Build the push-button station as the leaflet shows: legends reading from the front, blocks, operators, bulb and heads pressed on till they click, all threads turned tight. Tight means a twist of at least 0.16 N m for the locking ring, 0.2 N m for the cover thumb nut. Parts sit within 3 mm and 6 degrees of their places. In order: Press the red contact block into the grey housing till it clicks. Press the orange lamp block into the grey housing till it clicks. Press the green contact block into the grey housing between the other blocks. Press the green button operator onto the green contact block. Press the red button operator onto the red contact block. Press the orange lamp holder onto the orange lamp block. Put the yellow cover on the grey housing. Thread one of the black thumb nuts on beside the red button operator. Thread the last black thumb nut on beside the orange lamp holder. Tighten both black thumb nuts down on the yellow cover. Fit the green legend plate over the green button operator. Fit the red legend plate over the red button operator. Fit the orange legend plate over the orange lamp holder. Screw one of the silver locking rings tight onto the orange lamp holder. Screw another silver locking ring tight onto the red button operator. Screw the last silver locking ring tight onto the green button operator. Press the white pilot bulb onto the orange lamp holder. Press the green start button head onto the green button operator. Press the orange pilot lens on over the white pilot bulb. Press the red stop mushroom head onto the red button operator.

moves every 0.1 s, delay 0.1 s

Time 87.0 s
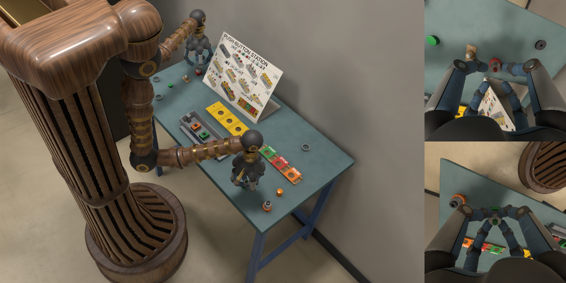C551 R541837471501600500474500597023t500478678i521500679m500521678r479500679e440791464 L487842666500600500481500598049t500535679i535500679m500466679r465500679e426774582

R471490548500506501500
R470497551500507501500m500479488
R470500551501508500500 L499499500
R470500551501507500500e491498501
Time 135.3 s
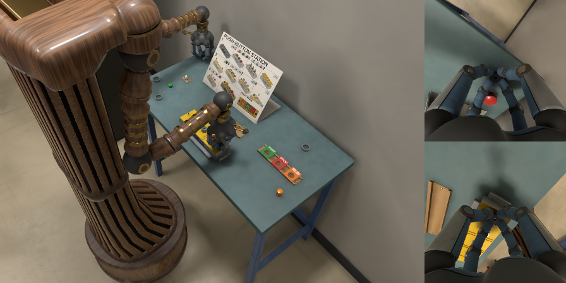C551 R516844524500600500408500462018t500481678i518500678m500518679r480500678e435789460 L492859701501600500453501588020t500520678i519500678m500481678r480500679e428758623

L499475496
L498468491i482499490m499517491r516501491
L497470476
L495476461
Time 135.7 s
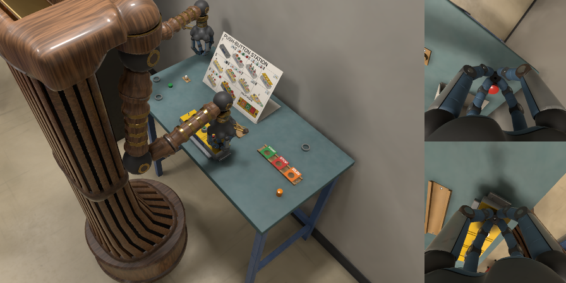C551 R516844524500600500408500462018t500481678i518500678m500518679r480500678e435789460 L492847698501600500452500588019t500519678i519501678m501481678r480499678e427763618

L493485451500499501500
L492493445499497501500
L492497445499486501500
L493499448499471500500
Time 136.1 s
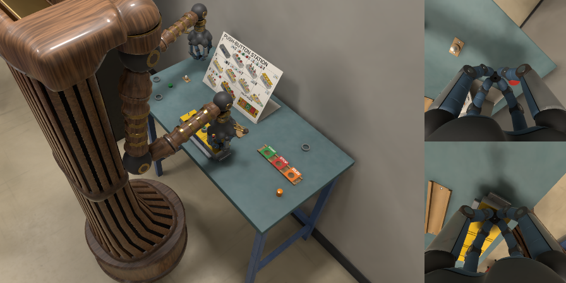C551 R516844524500600500408500462018t500481678i518500678m500518679r480500678e435789460 L489841676501600501448499585019t500519678i519500678m501481678r480500678e418775601

L494499453498462500500
L494500459498460500500
L494500462499460501500
L494499464499460501500i482498490m498517491r516502492e491506479
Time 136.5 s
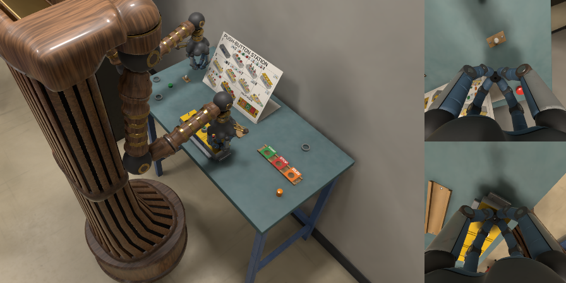C551 R516844524500600500408500462018t500481678i518500678m500518679r480500678e435789460 L487841656501600501410500544019t500519678i519500678m501481678r480500678e410782588

L495499466499460500500
L496499467499460500500
L495499468499461500500
L495499469499461500500
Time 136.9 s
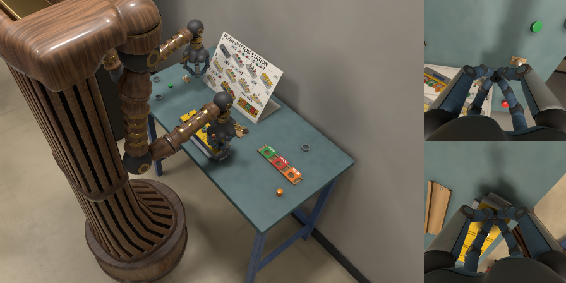C551 R516844524500600500408500462018t500481678i518500678m500518679r480500678e435789460 L485840641500600502401500483019t500519678i518500678m500481678r480500678e403786579

L495499470499461500500
L495499471499461500500
L495499471499460500500
L495499471499461500500
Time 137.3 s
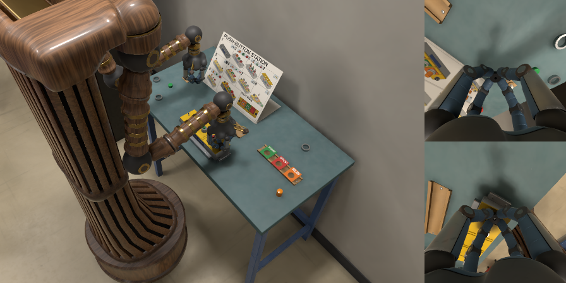C551 R516844524500600500408500462018t500481678i518500678m500518679r480500678e435789460 L483840628500600501429501430019t500519678i518500678m500481678r480500678e396788574

Rt499511494i486500492m501482490 L496499471499462500500
L496499472499462500500
L495499472499462500500
L495498471499463500500
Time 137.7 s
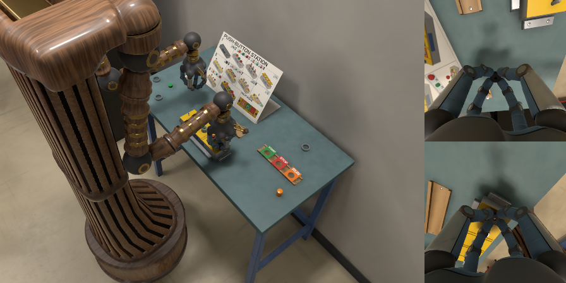C551 R516844524500600500408500462018t500481678i518500678m500518679r480500678e435789460 L482840615499600501481501402019t500519678i518500678m500481678r480500678e390790572

L495498470500463500500
L495498470500462500500i483498491r517502491
L495499470499462500500
L495499469499464500500
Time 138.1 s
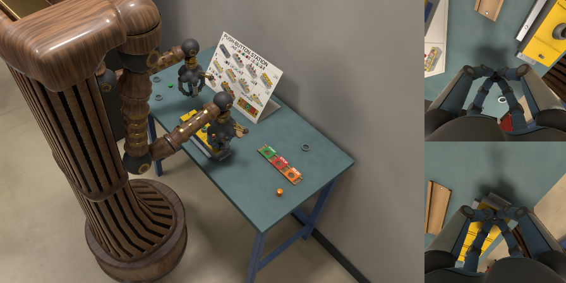C551 R516844524500600500408500462018t500481678i518500678m500518679r480500678e435789460 L480839602499600501538501408019t500519678i518500678m500481678r480500678e384791571

L495499468500464500500
L495498466500464500500
L494498465499465500500
L494499466499468500500
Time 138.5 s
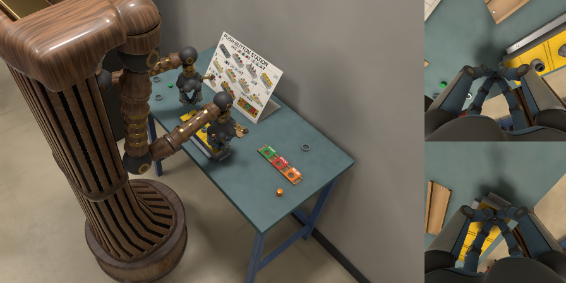C551 R516844524500600500408500462018t500481678i518500678m500518679r480500678e435789460 L478839587499600500582501442019t500519678i518500679m500481678r480501678e379792572

L495499468500472500500
L496499476500480500500
L497499485499488500500
L498499492499495500500
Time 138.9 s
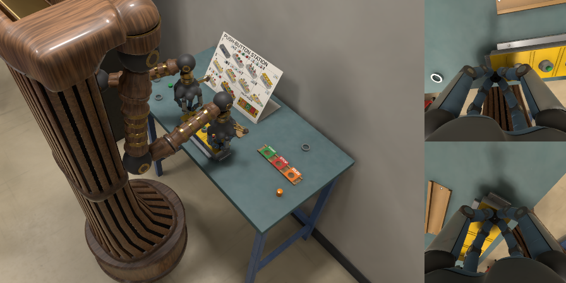C551 R516844524500600500408500462018t500481678i518500678m500518679r480500678e435789460 L477838575499600500597501476019t500519678i518500679m500481678r480501678e376792572

hold
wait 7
L499500500
Li483499491m500516491r518501490
hold
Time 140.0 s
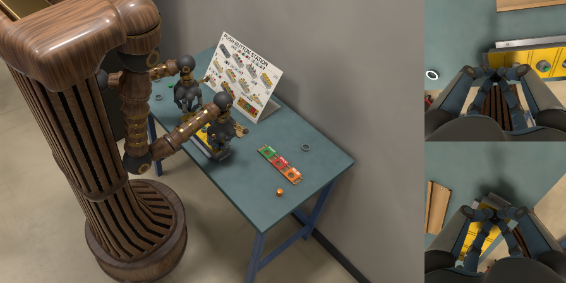C551 R516844524500600500408500462018t500481678i518500678m500518679r480500678e435789460 L477839574499600500598501478019t500519678i518500679m500481678r480501678e376792572

hold
L499500500
L499503501500499499500
L499504501
